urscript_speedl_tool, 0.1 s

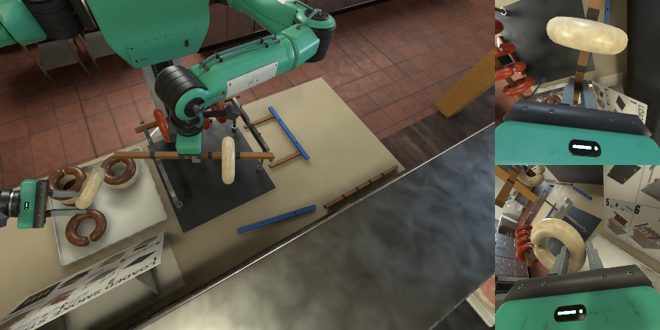R -395 642 216, 85 48 21, -7 50 -86, 33. L -90 525 309, 0 100 0, 4 0 -100, 13. Base. Camera 864, 6 88 48, 100 -7 0

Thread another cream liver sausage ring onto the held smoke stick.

speedl(in_tool([0.145, -0.117, 0.076, 0.61, 0.78, -0.53]), a=5) # right
rq_move(255) # right
speedl(in_tool([0.000, 0.000, 0.000, 0.00, 0.00, 0.00]), a=5) # left
rq_move(255) # left
set_base([0.000, 0.000, 0.00])
